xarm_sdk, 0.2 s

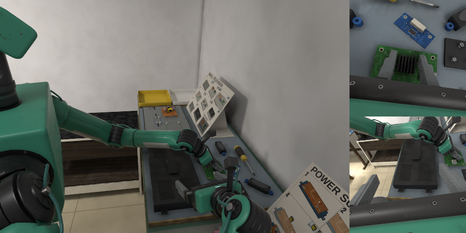R 483 -208 243, 8 94 -34, 100 -9 -1, 110. L 741 29 38, 68 -19 -71, -27 -96 -1, 39. Base. Camera 202 -616 684, 40 80 -45, 90 -43 3
right.set_servo_cartesian([483.5, -207.8, 243.4, -179.1, -69.9, 84.0])
right.set_gripper_position(850)
left.set_servo_cartesian([741.4, 28.8, 38.3, -179.1, -45.0, -16.6])
left.set_gripper_position(304)
base.move(0.0, 0.0, 0.0)

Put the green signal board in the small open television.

right.set_servo_cartesian([483.4, -207.7, 243.4, -179.2, -69.8, 84.1])
left.set_servo_cartesian([741.1, 28.6, 38.2, -179.1, -45.0, -16.6])
left.set_gripper_position(3)
